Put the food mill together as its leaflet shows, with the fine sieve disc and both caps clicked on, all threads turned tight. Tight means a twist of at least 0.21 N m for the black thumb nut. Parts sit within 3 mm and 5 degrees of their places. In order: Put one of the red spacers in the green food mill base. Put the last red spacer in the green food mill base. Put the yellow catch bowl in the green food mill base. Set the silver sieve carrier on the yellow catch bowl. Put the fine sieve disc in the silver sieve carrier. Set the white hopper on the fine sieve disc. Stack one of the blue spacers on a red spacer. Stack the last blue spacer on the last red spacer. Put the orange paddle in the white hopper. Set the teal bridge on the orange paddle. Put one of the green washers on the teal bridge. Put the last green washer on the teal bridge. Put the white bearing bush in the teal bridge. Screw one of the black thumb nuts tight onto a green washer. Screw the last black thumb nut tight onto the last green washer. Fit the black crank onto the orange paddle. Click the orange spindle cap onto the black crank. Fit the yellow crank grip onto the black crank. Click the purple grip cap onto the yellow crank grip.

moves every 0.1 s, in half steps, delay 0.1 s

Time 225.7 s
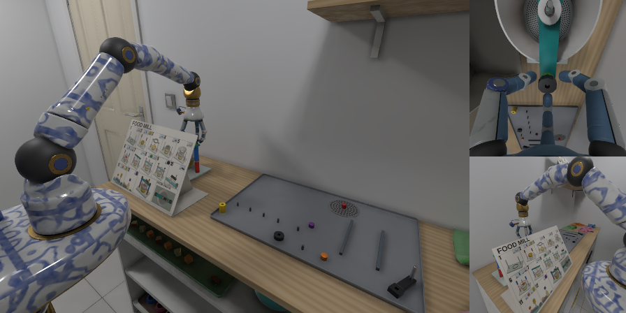C522 R456576495501600500584499554043t500471647i526515647m474515647e417492427

R500500500499384502500
R500500500499382502500
R501500498500384500500
R501500498500384500500
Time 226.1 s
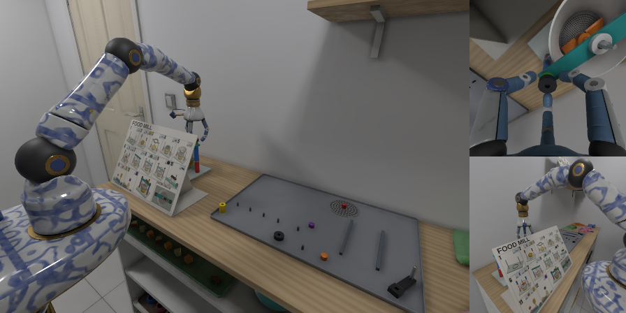C522 R456576495500600500523500597043t500471647i526515647m474515647e422493425

R500500500500384500500
R500500500500382500500
R500500500500384500500
R500500500500384500500
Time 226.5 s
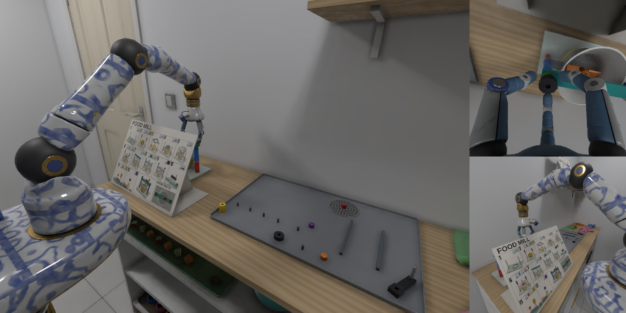C522 R456577495500600500439500579043t500471647i526515647m474515647e426494422

R500500500500384500500
R500500500500384500500
R500498500500388500500t500503500i497498500m502499500
R500500500500410500500t500505500i495497500m504498500
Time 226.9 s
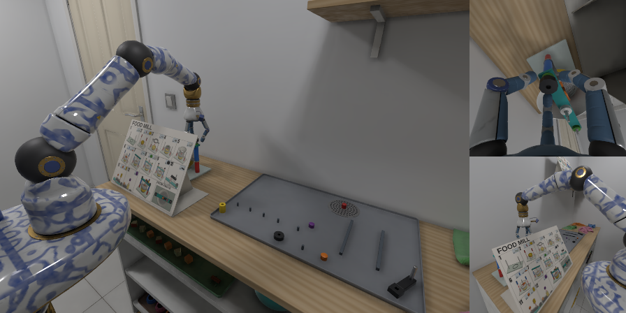C522 R456577495501600499400501492043t500471647i526515647m474515647e431495420

R500500500500438500500t500505500i495497500m504498500
R498500499500468500500t500505500i495497500m504498500
Rt500504500m504498500
Rt500502499i496498498m503498499
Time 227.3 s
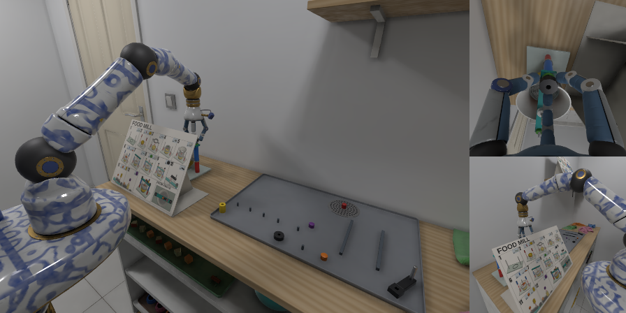C522 R456577495501600499416500445032t500476647i521512647m478513647e433496419

Rt500507497i489494495m509495496
Rt500508496i488493494m510494495
R500498500
Rt500507497i488494494m510494495
R499496502t500508497i487494494m511494495
Ri487493494
Rt500509496i486493493m512493494
Rt500510496i484492492m513492494
Rt500511495i483491491m515491493
R500496500502520501500i482491490m515491492
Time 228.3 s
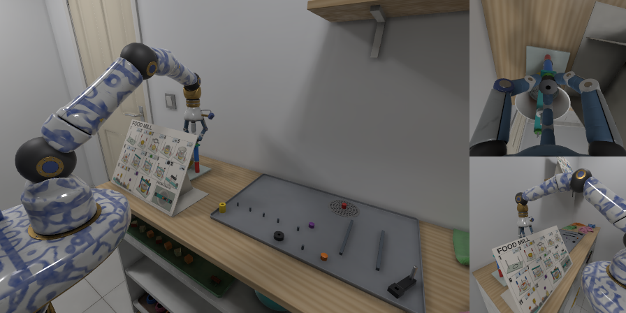C522 R456577495501600499416500445026t500480645i519510646m481511645e433496419

R500498500502554501500i483491491
R500498500500586500500t500510496m513492493
R499498502500606500500t500508496i485493493m511493494
R499498502500616500500t500509496i484493492m512492494
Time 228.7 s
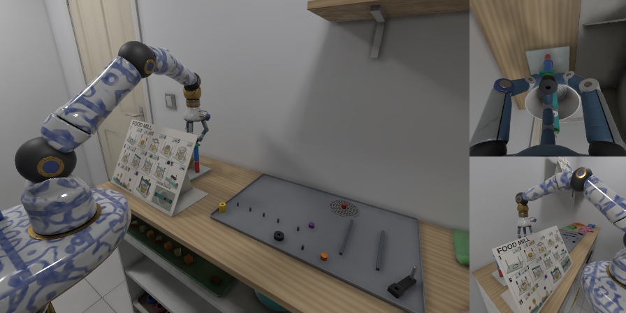C522 R456577495500600500402500479025t500480645i519509646m482511646e432495420

R500496500500616500500
R499498502500616500500t500510496i483493492
R499498502500618500500m513493494
R499498502500618500500
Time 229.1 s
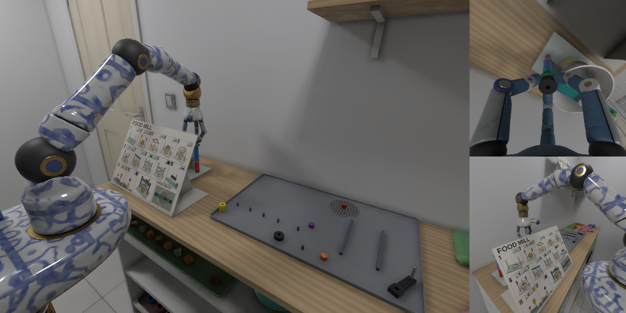C522 R456577495501600500421501561026t500480646i519509646m482510645e427494422

R502498501500618500500
R502498501500618500500
R502498501500618500500i484494492m511493494
R502498501500618500500t500510496i485495493
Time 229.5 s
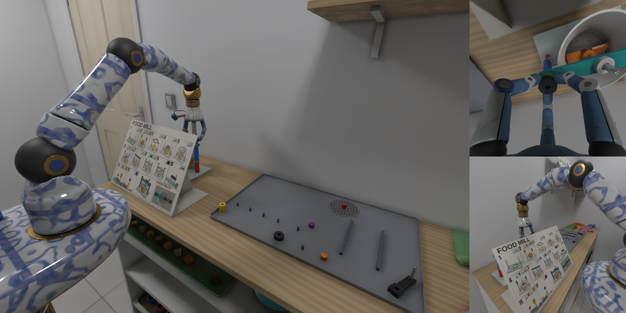C522 R456577495500600500487500599026t500479646i519509646m482510646e422493424

R502498501500618500500
R502498501500616500500
R502498501500618500500m511495495
R500498500500618500500
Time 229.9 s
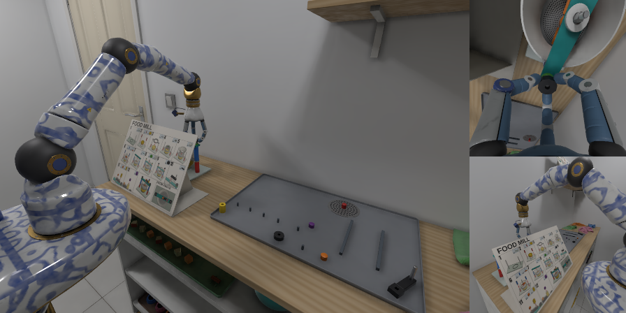C522 R456577495500600500576500565026t500479646i518509646m481510646e417493427

R500498500500616500500i486495494
R500498500500616500500t500509496i487494494m512495494
R502498501501618498500
R502498501498618499500
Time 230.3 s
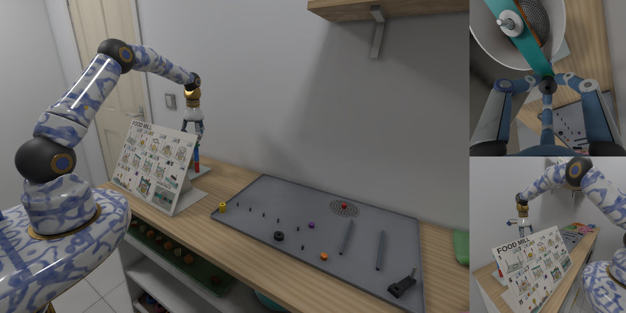C522 R456577495500600500598500482026t500480646i518510646m481510646e413493429

R500498500500618500500
R500498500500616500500
R501498498500616500500
R500498500500602500500t500504498i493497497m506496497
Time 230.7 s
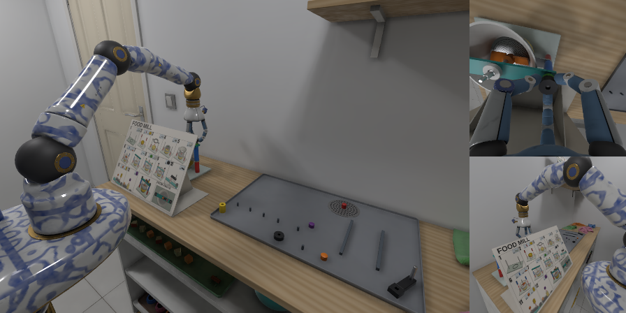C522 R456577495500600500548500412026t500480646i518510646m481511646e409494432

R500498500500578500500t500501500i499500500m500500501
R500498500498546499500t500499500i500501500m499500500
R500498500498518499500t500498500i501501500m498501500
R501500498500504500500t500498499i501501499
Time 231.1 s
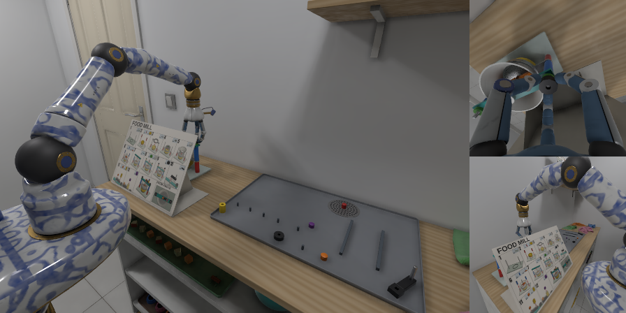C522 R456577495500600500491500400029t500479646i520511647m480512646e406495434

Rt500497500i501501499m497501500
Rt500494500i505503499m496502500
Rt500494501i505503500
hold
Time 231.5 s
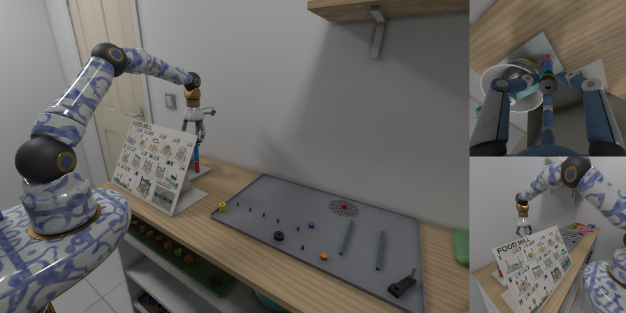C522 R456577495500600500489500401035t500475646i522512646m477513646e406495434

hold
R500502500
Rt500499500
hold
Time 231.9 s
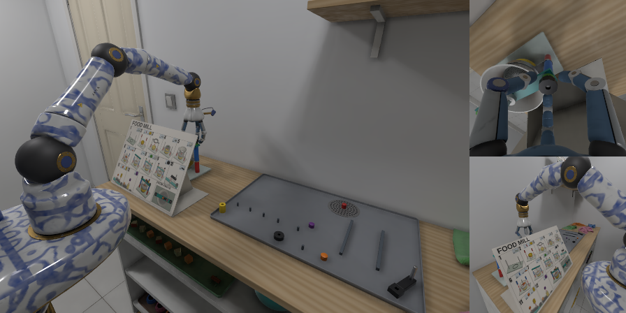C522 R456577495500600500489500401042t500471646i525514646m475514646e406495434

hold
R500498500500464500500
R500496500500424500500
R500498500500402500500
R500498500500390500500
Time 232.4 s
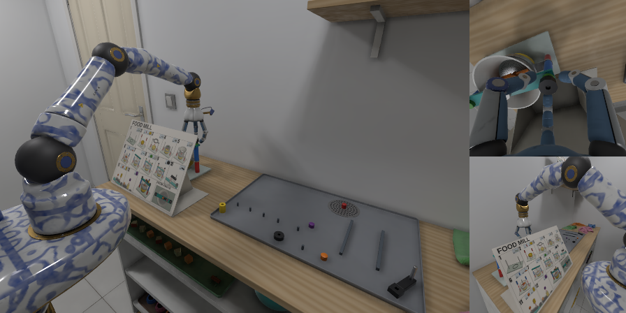C522 R456577495500600500517500401042t500471646i526514646m475514646e407495433

R500498500500384500500
R501500498500384500500
R501500498500384500500
R500498500502384501500
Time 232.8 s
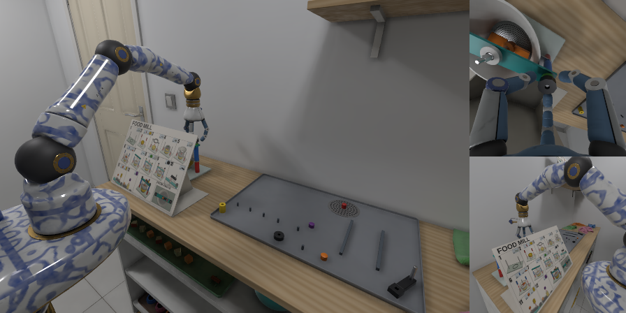C522 R456577495500600500585499448042t500471646i526514646m475514646e411494431

R500498500502382501500
R500500500500382500500
R500500500498382499500
R500500500500384500500
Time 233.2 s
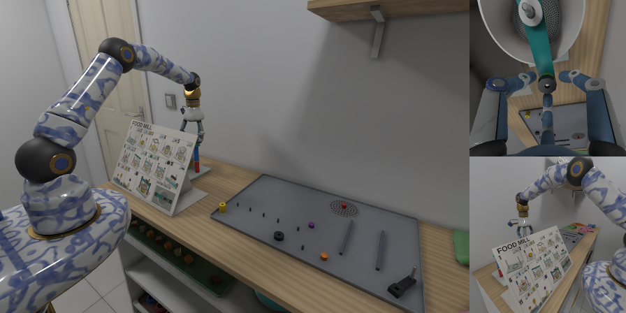C522 R456577495501600500594499533042t500471646i526514646m475514646e416493428

R500500500500384500500
R501500498500384500500
R500500500500384500500
R500500500500382500500
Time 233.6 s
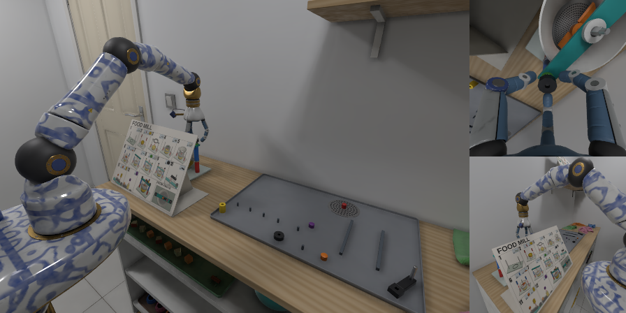C522 R456577495501600500544499590042t500471646i526514646m475514646e420492425

R500500500498384499500
R500500500498384499500
R500500500500384500500
R501498498500384500500
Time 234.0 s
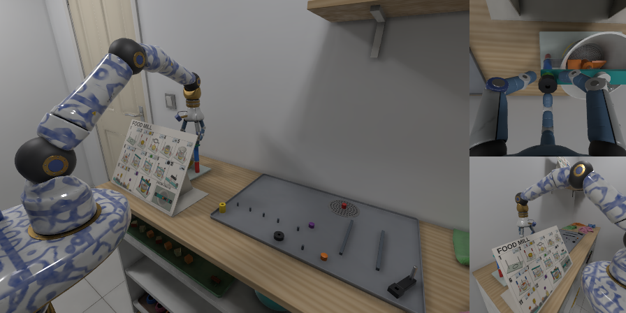C522 R456577495501600500448501586042t500471646i526514646m475514646e425493423

R501498498500382500500
R500500500500382500500
R500502500500384500500
R500500500500390500500t500502500i498500500m501499500
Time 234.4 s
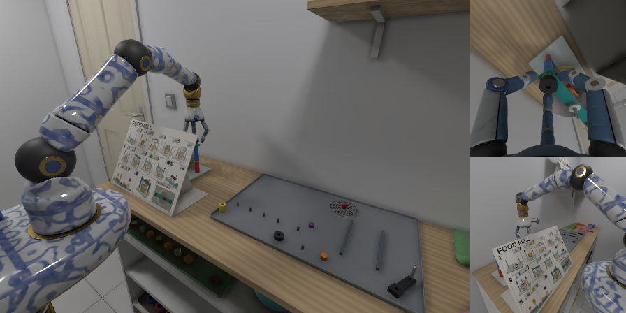C522 R456577495501600500403501524042t500471646i526514646m475514646e430494421

R498498499500410500500t500504500i496498500m503498500
R500500500500438500500t500504500
R500500500500468500500t500504500i497498500m503498500
Rt500504500i497498500m503498500
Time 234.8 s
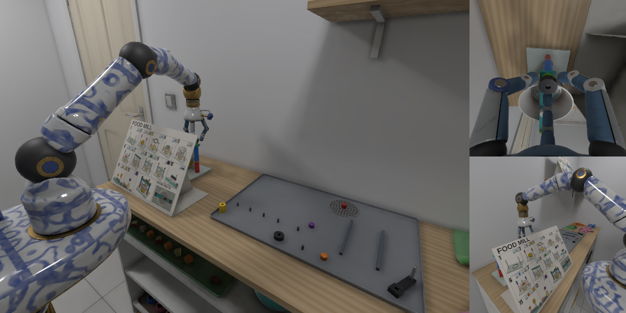C522 R456577495501600500412501453038t500473646i523514646m477513646e433496419

Rt500504500i497498500m503498500
Rt500501500i499500500m501500500
Rt500506498i492496497m508496497
R500500500500506500500t500512494i484491492m516491492
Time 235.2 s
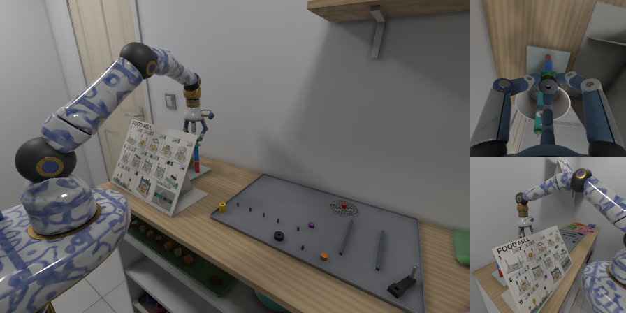C522 R456577495501600500417501445030t500478646i520512646m480512646e433496419

R500500500500536500500t500516492i479488488m521488488
R500500500500572500500t500515493i481489489
R500500500500598500500t500514494m518488490
R500498500500610500500t500516493i478489488m520486488
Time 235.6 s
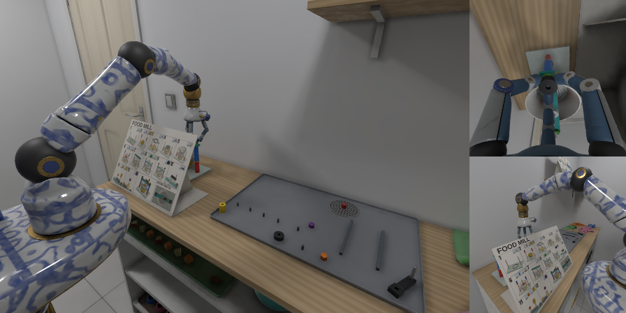C522 R456577495501600500402501480025t500480645i519509645m482512645e432495420

R500498500500614500500i478490488
R500500500500618500500m519486488
R500500500500618500500t500515493i479491489m518486489
R500498500500616500500
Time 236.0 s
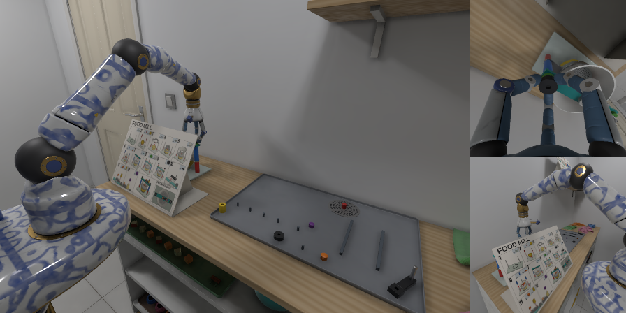C522 R456577495501600500415501553025t500480645i519509645m483512645e427494422

R499498502500618500500t500514493i480492490m517487490
R499500502500616500500
R502500501500616500500i481492490m516487490
R502500501500616500500
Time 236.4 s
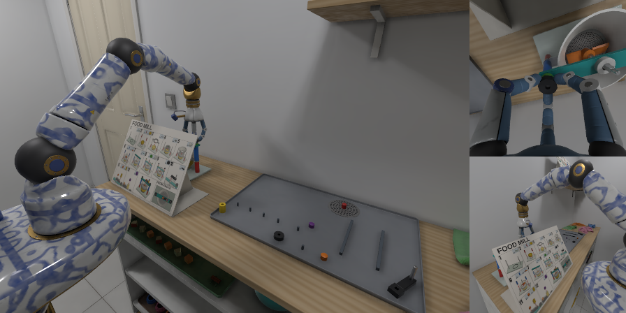C522 R456577495500600500498500600025t500479646i518509645m482511645e422493424

R502500501500618500500
R502500501500618500500
R502500501500618500500t500515493i480492490m518487490
R502500501501618498500
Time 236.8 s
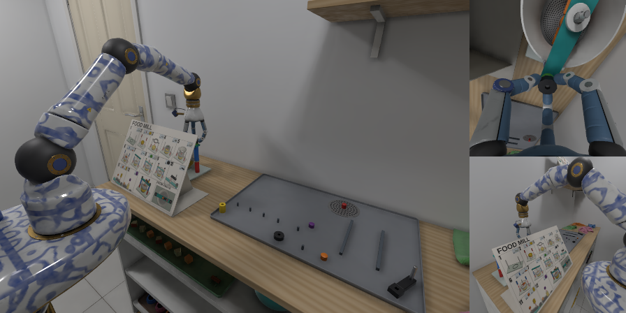C522 R456577495500600499576500564025t500479646i518509645m482510645e418493427

R500500500501616498500
R500500500500616500500
R503500499500616500500i482492490
R501500498500616500500
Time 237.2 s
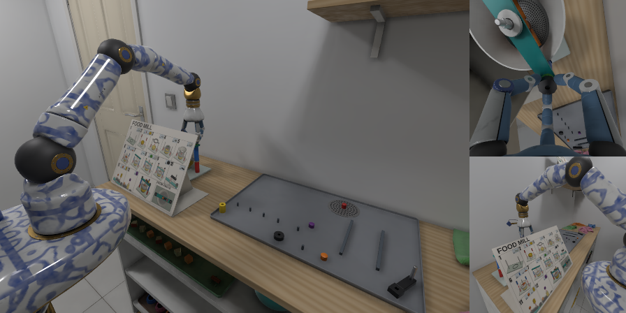C522 R456577495500600500598500481025t500479646i517510645m481510646e413493429

R501500498500616500500i483492491m518489490
R500500500500618500500
R500500500500618500500
R500500500500614500500t500511495i487494494m513491493
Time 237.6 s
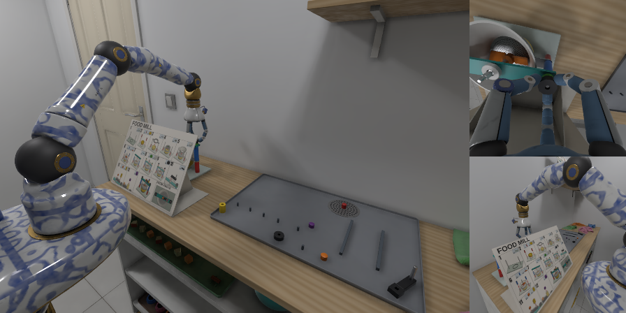C522 R456577495500600500548500412025t500480645i517510645m481510646e409494432

R500500500498590499500t500504499i496498498m505497498
R500500500498560499500t500499500i501500500m499500500
R500500500501532498500t500499500m499500500
Rt500498500i501501500m498500500
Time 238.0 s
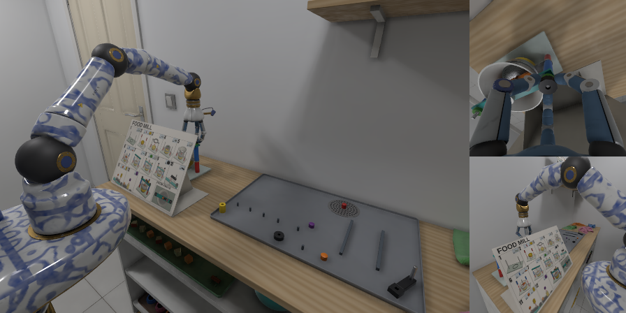C522 R456577495500600500491500400028t500478646i519510646m480512646e406496434

Rt500498500i501501500m498500500
Rt500495500i504503500m496501500
Rt500495500i505503500m495502500
Rt500496500m497502500
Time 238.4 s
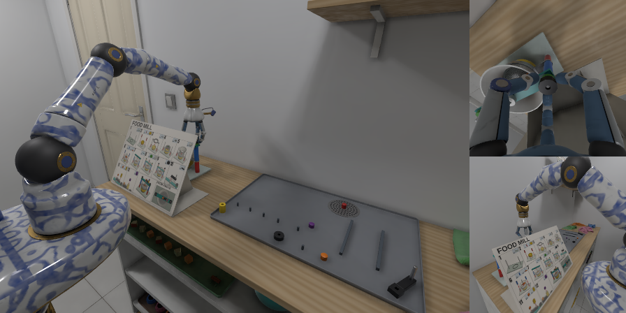C522 R456577495500600500488500401035t500474646i521512646m477512646e405495434

R500500500500494500500t500497501i503502501
R500498500500462500500
R500498500500428500500
R500498500500404500500
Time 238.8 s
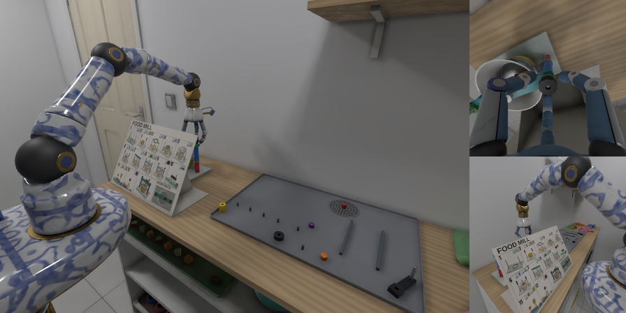C522 R456577495500600500501500400042t500471647i525514646m475514646e406495434

R500498500500390500500
R501498498500384500500
R501500498500382500500
R500500500500384500500
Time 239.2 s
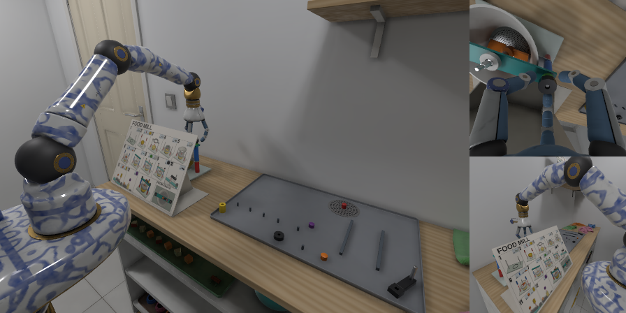C522 R456577495500600500579500439042t500470647i525514647m475514646e410494431

R500498500500384500500
R500498500500382500500
R500500500500382500500
R500500500500384500500
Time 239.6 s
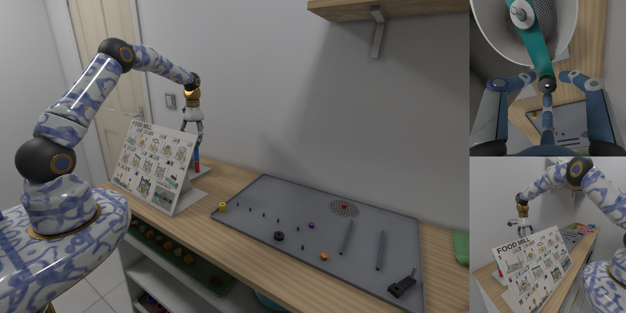C522 R456577495501600500597499523042t500470647i525514647m475514646e414493428

R500500500500384500500
R500500500500384500500
R500500500498384499500
R500500500498382499500
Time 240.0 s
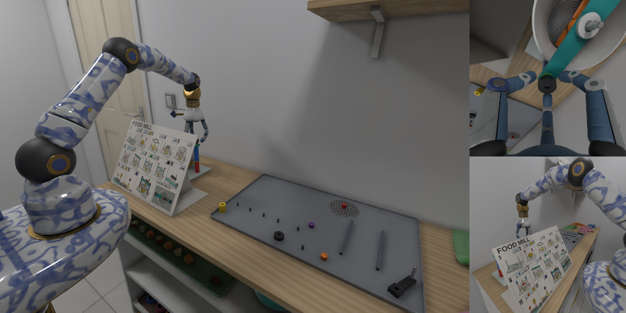C522 R456577495501600500554499584042t500470647i525514647m475514646e419492426

R500500500500384500500
R501500498499384502500
R501500498500384500500
R500500500500382500500
